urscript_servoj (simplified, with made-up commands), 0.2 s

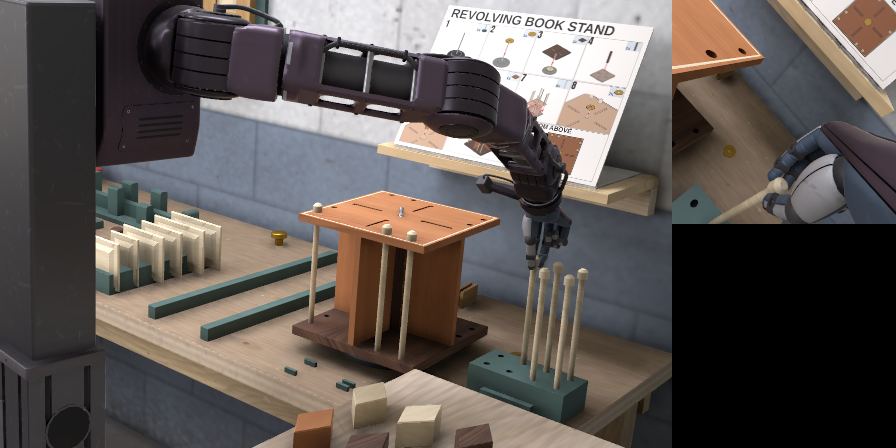R joints 84 43 -115 62 100 -26 -1, 633 -272 225, 0 0 -100, 95 31 0, 9, tips 13 26 104, 20 48 105, 5 48 105, -8 33 52, -17 33 47. Torso joints 784. Base. Camera -660 -1161 696, 67 70 -27, 73 -68 6
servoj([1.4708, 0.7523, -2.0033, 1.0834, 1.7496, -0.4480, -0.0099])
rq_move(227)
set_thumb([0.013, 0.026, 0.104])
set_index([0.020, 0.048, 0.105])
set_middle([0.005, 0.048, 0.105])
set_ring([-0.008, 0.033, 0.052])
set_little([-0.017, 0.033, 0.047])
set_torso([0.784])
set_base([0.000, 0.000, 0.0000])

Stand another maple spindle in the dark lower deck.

rq_move(255)
set_thumb([0.014, 0.038, 0.100])
set_index([0.019, 0.041, 0.103])
set_middle([0.005, 0.041, 0.102])
set_ring([-0.008, 0.033, 0.049])
set_little([-0.017, 0.033, 0.044])
set_base([0.000, 0.000, 0.0001])
